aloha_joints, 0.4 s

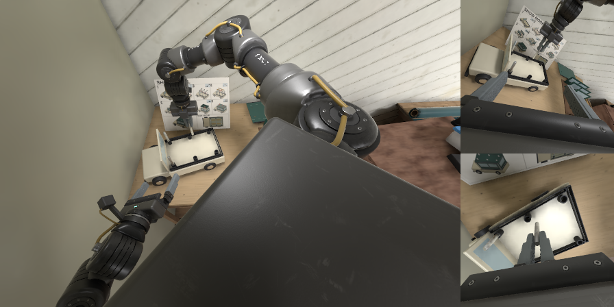R joints 90 37 -111 76 -70 5 -2, 583 -356 213, -1 0 -100, -74 -67 1, 11. L joints 22 19 -58 134 -21 -58 -112, 387 -68 317, 52 -77 -38, -68 -64 36, 110. Torso joints 925. Base. Head -52 57. Camera 94 -55 787, 33 -42 -84, -79 -62 0
[0.385, 0.337, -1.013, 2.344, -0.368, -1.009, -1.960, 1.00, 1.564, 0.639, -1.933, 1.323, -1.221, 0.094, -0.036, 0.10, 0.925, 0.000, 0.000, 0.000, -0.908, 1.003]

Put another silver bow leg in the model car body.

[0.387, 0.337, -1.014, 2.344, -0.369, -1.009, -1.957, 1.00, 1.555, 0.554, -1.950, 1.171, -1.210, 0.141, -0.091, 0.00, 0.924, 0.000, 0.000, 0.000, -0.906, 1.002]
